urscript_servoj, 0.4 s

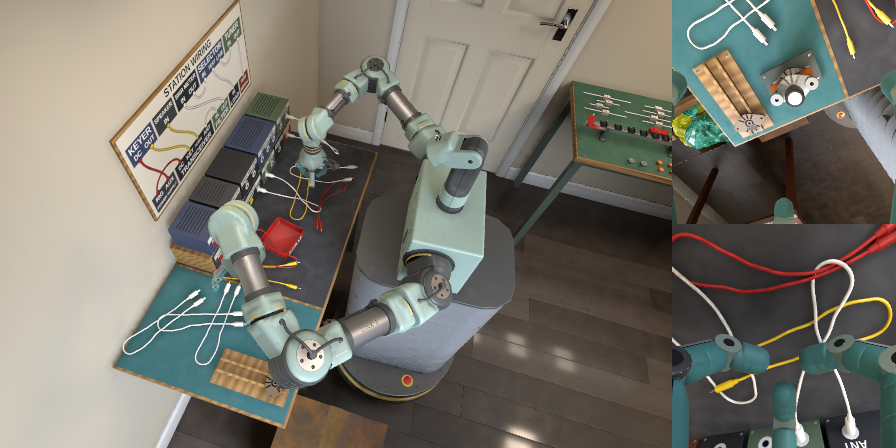R joints 108 48 -114 115 124 -90 48, 443 -238 97, -1 0 -100, 73 69 -1, 24, tips 0 -20 132, 18 10 132, -17 10 133. L joints 119 49 -93 98 -118 135 -88, 458 282 310, 0 0 -100, 0 -100 0, 142, tips 0 82 147, 71 -41 147, -71 -41 147. Torso joints 268. Base. Camera 201 659 1190, 9 -55 -83, -97 -23 5
servoj([1.8839, 0.8330, -1.9859, 2.0149, 2.1571, -1.5770, 0.8327]) # right
rq_move(211) # right
set_thumb([0.000, -0.020, 0.132]) # right
set_index([0.018, 0.010, 0.132]) # right
set_middle([-0.017, 0.010, 0.133]) # right
servoj([2.0853, 0.8544, -1.6144, 1.7130, -2.0599, 2.3589, -1.5423]) # left
rq_move(0) # left
set_thumb([0.000, 0.082, 0.147]) # left
set_index([0.071, -0.041, 0.147]) # left
set_middle([-0.071, -0.041, 0.147]) # left
set_torso([0.268])
set_base([0.000, 0.000, 0.0000])

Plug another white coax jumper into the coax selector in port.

servoj([1.9485, 0.8615, -2.1006, 1.8722, 2.1813, -1.5149, 1.3237]) # right
set_thumb([0.000, -0.021, 0.133]) # right
set_base([0.000, 0.000, 0.0001])
